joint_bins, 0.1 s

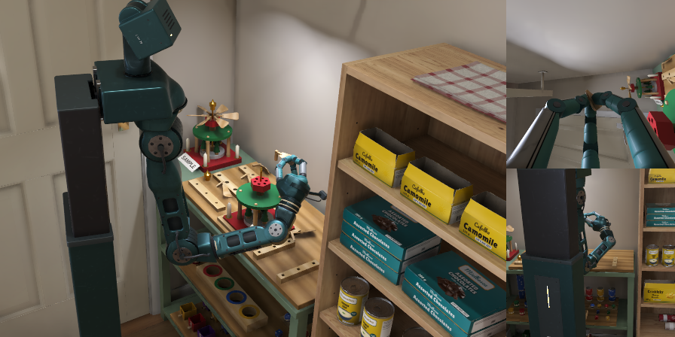R joints 12 2 104 133 -50 134, 484 122 287, 27 92 28, -58 39 -72, 0, tips 0 -7 152, 9 5 152, -5 3 151. Torso joints 618. Base. Camera -140 -1405 1193, 27 82 -50, 96 -29 4

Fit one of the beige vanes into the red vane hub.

128 128 128 128 128 128 13 128 128 128 128 128 128 128 128 128 121 128 128 128
